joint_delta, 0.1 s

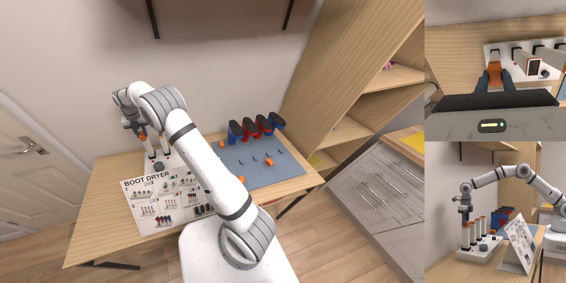R joints -29 47 67 0 66 29, 649 327 244, 2 1 -100, 0 -100 -1, 29. Torso joints 582. Base. Head -17 47. Camera -3 125 793, 65 -20 -73, -29 -96 0

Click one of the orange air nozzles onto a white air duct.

R500516503500488500487 T499 B500500500
